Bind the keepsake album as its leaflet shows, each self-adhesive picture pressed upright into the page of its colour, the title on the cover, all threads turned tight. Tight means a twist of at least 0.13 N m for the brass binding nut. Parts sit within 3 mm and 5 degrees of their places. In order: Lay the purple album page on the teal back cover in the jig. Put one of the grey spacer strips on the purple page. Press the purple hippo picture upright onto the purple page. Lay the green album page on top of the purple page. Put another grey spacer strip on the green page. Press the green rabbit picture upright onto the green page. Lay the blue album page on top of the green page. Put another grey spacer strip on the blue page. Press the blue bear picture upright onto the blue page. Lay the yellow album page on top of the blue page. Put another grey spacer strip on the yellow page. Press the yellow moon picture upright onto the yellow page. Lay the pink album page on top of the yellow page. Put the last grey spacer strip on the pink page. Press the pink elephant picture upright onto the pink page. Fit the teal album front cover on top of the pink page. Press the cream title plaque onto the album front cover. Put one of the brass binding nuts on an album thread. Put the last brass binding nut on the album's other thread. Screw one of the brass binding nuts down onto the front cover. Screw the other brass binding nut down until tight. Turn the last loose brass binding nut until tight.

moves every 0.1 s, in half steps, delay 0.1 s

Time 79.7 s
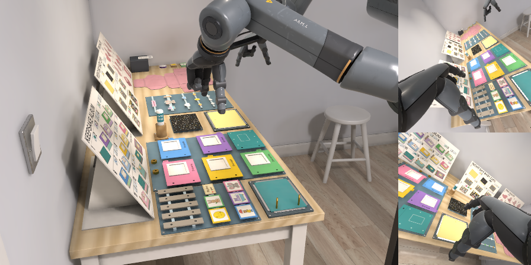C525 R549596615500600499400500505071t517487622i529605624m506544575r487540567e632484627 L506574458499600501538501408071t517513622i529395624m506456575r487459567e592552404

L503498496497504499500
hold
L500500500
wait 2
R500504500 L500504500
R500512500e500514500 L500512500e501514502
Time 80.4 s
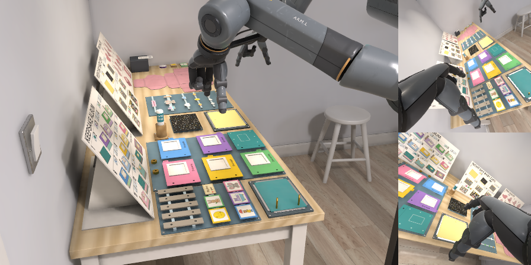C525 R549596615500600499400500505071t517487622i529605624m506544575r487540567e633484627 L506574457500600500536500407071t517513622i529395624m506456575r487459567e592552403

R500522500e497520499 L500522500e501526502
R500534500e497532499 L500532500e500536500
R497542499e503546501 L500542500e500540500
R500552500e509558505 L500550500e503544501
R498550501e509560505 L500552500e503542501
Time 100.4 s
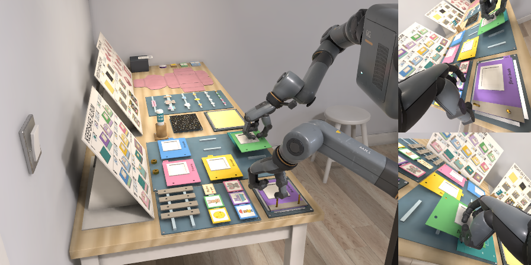C525 R546648556497600499400497498000t517536608i525554610m506544569r487541561e628579626 L541650476501600500579499438034t517488612i527419613m506456575r487460566e634620414

Rt502514493i499487491m500500499 L461500516499430503500
L462500518498432501500
Rt503515492i499486490r500501499 L462500518498432501500e467516560
L462502518498434501500e446508526
Rt503516491i499485489m500500499 L465512514498440501500e440502509
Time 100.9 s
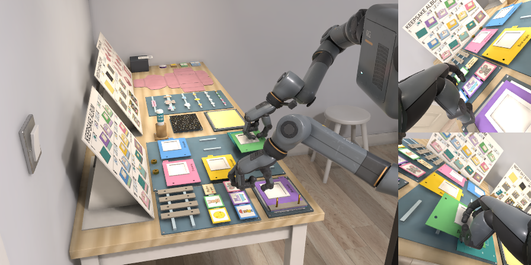C525 R546648557497600499400497498000t517536608i525554610m506544568r487542560e628579626 L530650481501600500600499505035t517489612i527419613m506456575r487459566e628627436

L472520511499450503500e444500504
Rt503517490i499484488r500500499 L481520507499466503500e461498501
L488516503500478500500e476498500
Rt503518489i499483487m500500499 L496510502500490500500
hold
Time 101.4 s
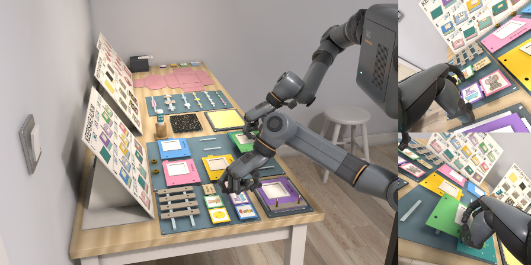C525 R546648556497600499400497498000t517536608i525554610m506544567r487542559e628579626 L525654483500600500594500534035t517489612i527419613m506456575r487459566e618626436

Rt504519488i499482486r500500499 L500500500
hold
hold
Rt504521487i499481485m500501499 L499506498
L497512495
Ri498480484m500500499r500501499 L497516495
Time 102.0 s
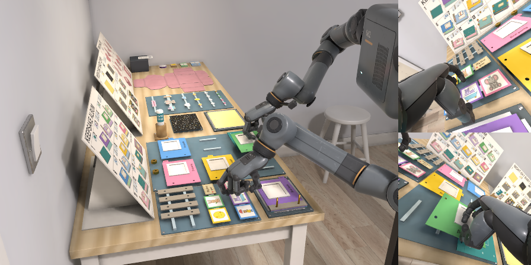C525 R546648556497600499400497498000t517536608i525554610m506545565r487542558e628579626 L525655482500600500594500533035t517489612i527419613m506456575r487459566e618626436

R500498500t504522486i498479483m500500499 L498518496
L499518498
Rt504523485i498478482m500500499 L500516500
L500512500
L500508500
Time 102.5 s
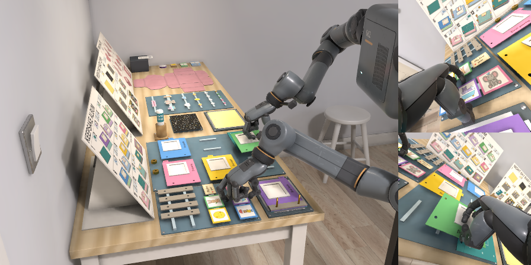C525 R546648556497600499400497498000t517536608i525554610m506545564r486543557e628579626 L525660482500600500594500533035t517489612i527419613m506456575r487459566e619626436

hold
hold
Lt501497496i500503496
Lt501495496i500505496
Lt500495497i499505497
Lt500495499i500504500
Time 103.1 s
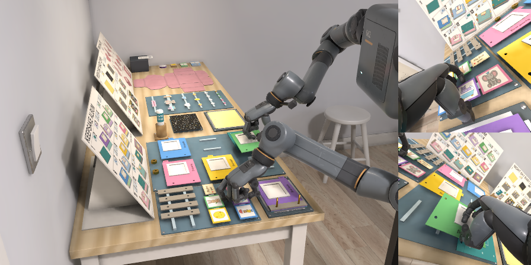C525 R546648556497600499400497498000t517536608i525554610m506545564r486543557e628579626 L524661482500600500594500533028t517485608i527424609m506456575r487459566e619626436

Lt500499500i500502500
Lt500497500i500503499m500500498r500500499
L499498498t501496499i500505498m500500497r500500498
L499492498t501495499i500504499r500500497
L500482500t500495499m500500498
L509466505t500494499i500504499m500500498r500500498
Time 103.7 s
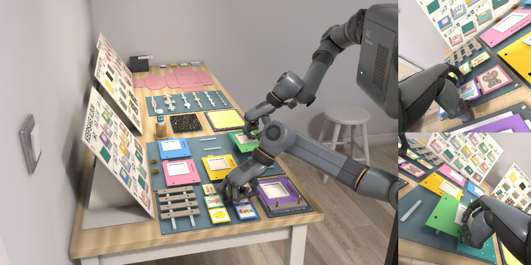C525 R546648556497600499400497498000t517536608i525554610m506545564r486543557e628579626 L524660482500600500594500533026t517483608i526426609m506456572r487459565e619626436

L521456508i499506499m500500498r500500498
L537462513t501494498m500500497r500499498
L553476519t501493498i499507498m500500497r500499498
L570496527t501492498i499508497m500500497r500499497e540502496
L579512531502500499500i499509497m500500497e549500492
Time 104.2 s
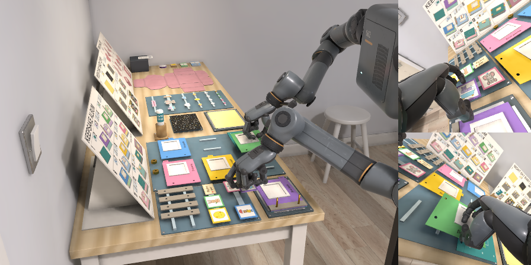C525 R546648556497600499400497498000t517536608i525554610m506545564r486543557e628579626 L534651485500600500594500533025t517482608i526426610m506456568r487458561e626627436

L575526528m500500497r500499497e551496491
L562532524t501493499i499508497
L543526515m500499498r500499498
L527516510
Lt501494499i499507498
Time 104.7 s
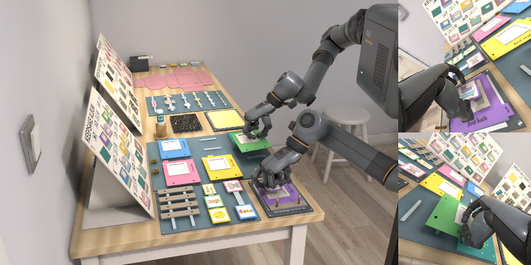C525 R546648556497600499400497498000t517536608i525554610m506545564r486543557e628579626 L550657491500600500594500533025t517483608i526426609m506455565r486457557e635626435

L503504501
hold
L500500500
Li499506498
L501502497508498503500
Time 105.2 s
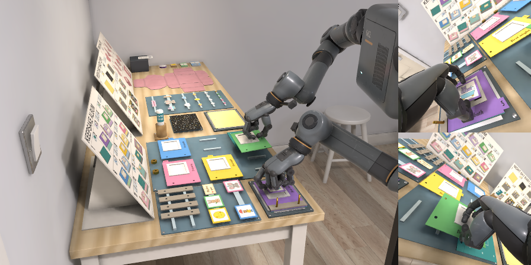C525 R546648556497600499400497498000t517536608i525554610m506545564r486543557e628579626 L551658492500600500594500533026t517483608i526426609m506455564r486457557e636626435

L501506493513496505500t501495499
L503508492512496506500
L502506495506498504500
L501504497
L500504500t501496499i500504499
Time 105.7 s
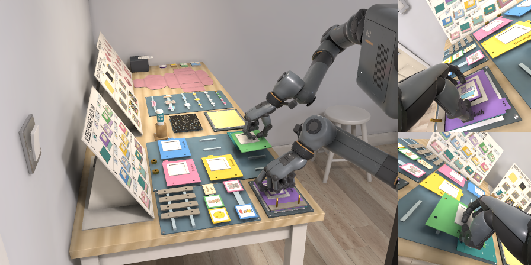C525 R546648556497600499400497498000t517536608i525554610m506545564r486543557e628579626 L551659491496600508594500535026t517483608i526426609m506455564r486457557e640625432

Lt500499500i500501500
Lt500501500i500499500
L500500500t500502500
Lt500503500i500497500
Lt500503501i500497500
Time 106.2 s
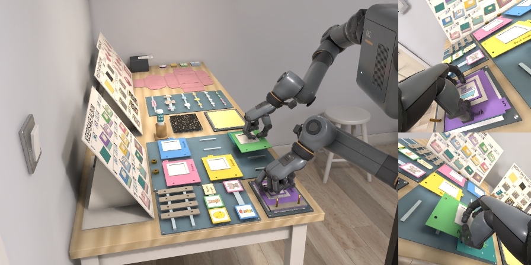C525 R546648556497600499400497498000t517536608i525554610m506545564r486543557e628579626 L551659491496600508594500535027t517484608i527425609m506455564r486457557e640625432

Lt500503501i500497500
hold
Lt501498499i500503499m500501511r500503510
Lt501492499i499510499
Lt501488499i499511500
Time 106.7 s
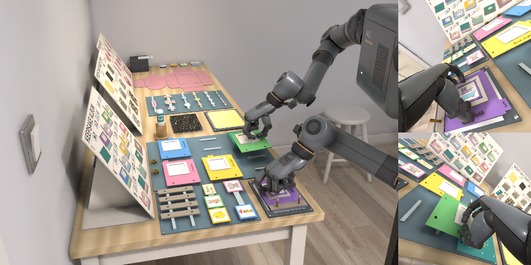C525 R546648556497600499400497498000t517536608i525554610m506545564r486543557e628579626 L551659491497600508594500535028t517485608i527424609m506456570r487459562e640625432

Lt500493500i500502500m500500503
Lt500499499i500499499m500500499r500500499
Lt500498499i500501499m500500498r500500498
Lt501495498i500505498m500500497r500500497
Lt501494499i500505499m500500497
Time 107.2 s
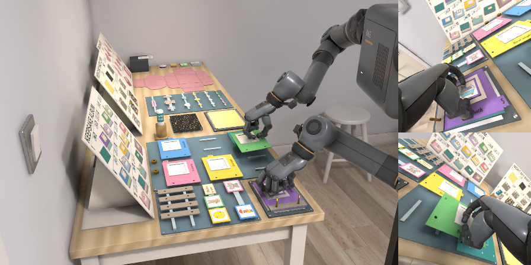C525 R546648556497600499400497498000t517536608i525554610m506545564r486543557e628579626 L552660491497600508594500535020t517480608i526431608m506456573r487460565e640625432

Lt501492498i500505499r500499498
Lt501491498i500504499
Lt501490497i500504499m500500499r500499499
L497500499t501489497i500504499m500500499r500500499
Lt501489496i500504499m500500499r500500499
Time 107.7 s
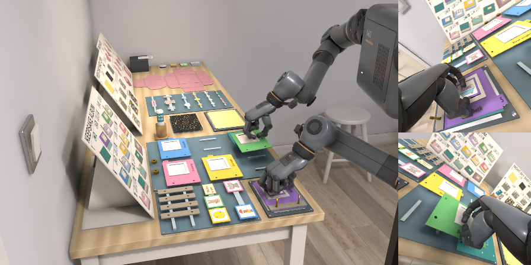C525 R546648557497600499400497498000t517536608i525554610m506545564r486543557e628579626 L552660491497600508594500535013t517477608i525438606m506456570r487459563e640625432

Lt501488496i500505499m500500499r500500499
Lt501488496i500504499m500500499r500500499
Lt501488496m500500499
L497502499500500500500t500499500i501492504m500500505r500501505
Lt500499499i501491504
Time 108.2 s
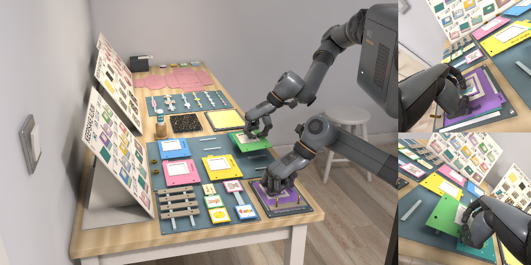C525 R546648557497600499400497498000t517536608i525554610m506545564r486543557e628579626 L553659491497600508594500535006t517473608i525444605m506456569r487459561e640625432

Lm500500505
hold
hold
L500500500i500499501
hold
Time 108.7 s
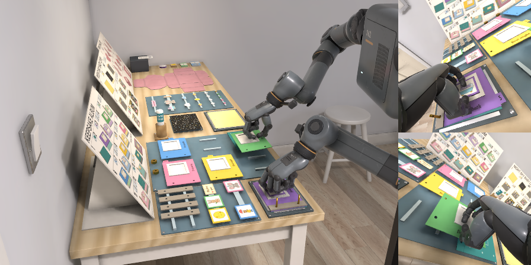C525 R546648557497600499400497498000t517536608i525554610m506545564r486543557e628579626 L553660491497600508594500535011t517473608i526435609m506456575r487460566e641625432

Li500499501
Li500498501
L500500500
Lt501498499
hold
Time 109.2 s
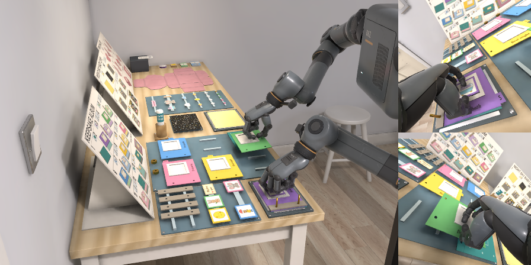C525 R546648556497600499400497498000t517536608i525554610m506545564r486543557e628579626 L553659491497600508594500535011t517473608i526435609m506456575r487460566e641625432

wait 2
Lt500504500i500494500
Lt500511500i501487500
Lt500512500i501486499
Lt500508500i501494499
Lt500502500i500500499
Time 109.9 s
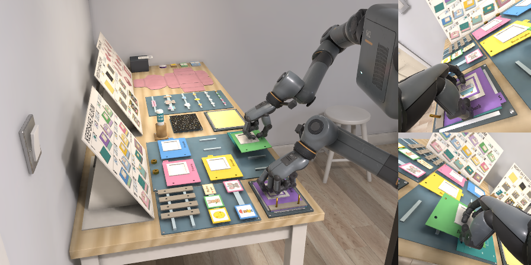C525 R546648556497600499400497498000t517536608i525554610m506545564r486543557e628579626 L553660491497600508594500535026t517482607i527423609m506456575r487460566e641625432

Li500502500
L497498499
L492496497i500501501
L488494494495500498500
L487496495487502495500
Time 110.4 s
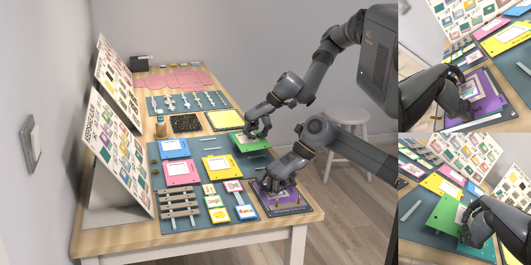C525 R546648556497600499400497498000t517536608i525554610m506545564r486543557e628579626 L552659491497600508594500535028t517484607i527423609m506456575r487460566e640625432

L488498497486502493500
hold
Rt505523485r500500499 L499500498497500499500
hold
Lt500495500i500505500
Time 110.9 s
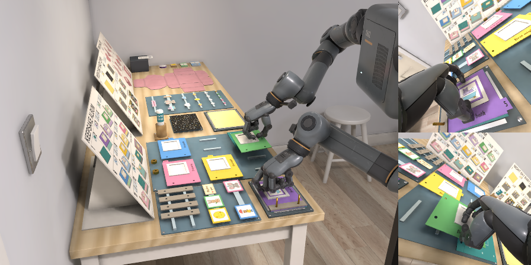C525 R546648557497600499400497498000t517536608i525554610m506545564r486543557e628579626 L550659490500600500594500534028t517484607i527424609m506456575r487460566e636626435

Lt500489500i499511500
Lt500495500i500504499m500500499
Lt500502500i500501500m500501500
Lt500501500i500504500m500500501
Lt500499500i500505500m500500501
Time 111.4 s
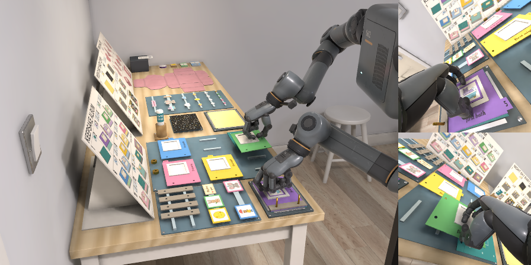C525 R546648556497600499400497498000t517536608i525554610m506545564r486543556e628579626 L550659490500600500594500534019t517479608i526431609m506457575r487460566e636626435

Lt500497500
Lt500496500
hold
Lt500492498i499508497m500500498r500500499
Lt499500500i500500501m500500499r500500501
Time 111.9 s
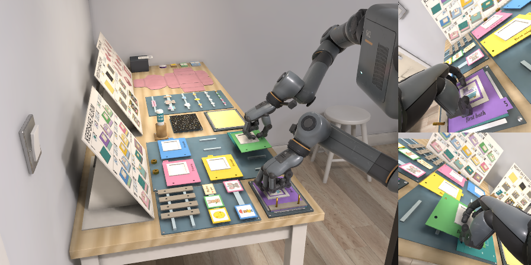C525 R546648556497600499400497498000t517536608i525554610m506545564r486543556e628579626 L550659490500600500594500534010t518473607i525437608m506456575r487460566e636626435

Lt500499500i500501500r500500501
Lt500501501i500496501m500500501
hold
hold
L501506502
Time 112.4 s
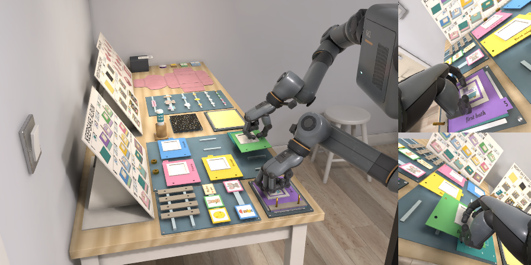C525 R546648556497600499400497498000t517536608i525554610m506545564r486543556e628579626 L550659490500600500594500534010t517472608i526435609m506456575r487460567e636626435

L502512504500498500500
L503512501
L503510501t500501500
Li500500501
hold
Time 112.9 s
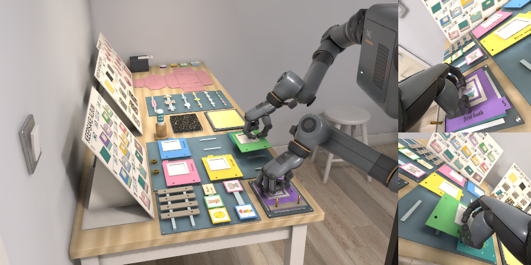C525 R546648556497600499400497498000t517536608i525554610m506545564r486543556e628579626 L550660491499600500594501535010t517472607i526435608m506456575r487460567e636626435

L502498499
L499486498499502498500
L489470496499508498500i500500501
R501498497 L476458491500514500500
R503498488 L455468484500526500500
R507500472 L436486477500538500500t500501500i500499499e451494457
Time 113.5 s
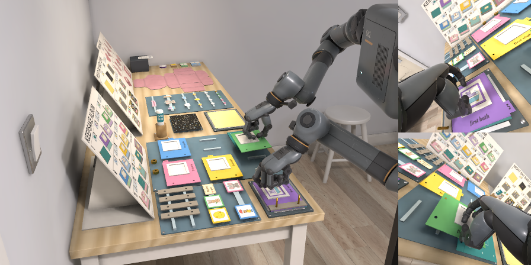C525 R546648556497600499400497498000t517536608i525554610m506545564r486543556e628579626 L548654490500600500595500530011t517473607i526435610m506456575r487460567e634626435

R512502446501500502500 L417496470500550500500
R516502422499500503500 L409500466500556500500
R520500402499500503500 L403500464502560499500
R523500394500500504500e465584441 L401500465502560499500
R523500390 L401500465501560502500
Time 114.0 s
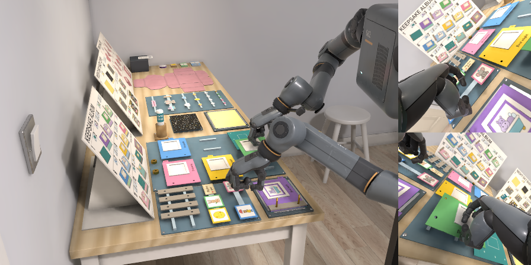C525 R549648540495600499400495498000t517536608i525554610m506545564r486543556e625594618 L526653482501600499599499484012t517474607i526434609m506456575r487460567e618622421

R523500390499498503500 L401500463501560502500
R525500389499498503500 L401500463503560501500
R524500391499500503500e465558412 L401500463502560499500
R521502399499500503500e467546416 L400500461502558499500
R519502414e473536424 L402498462503558501500
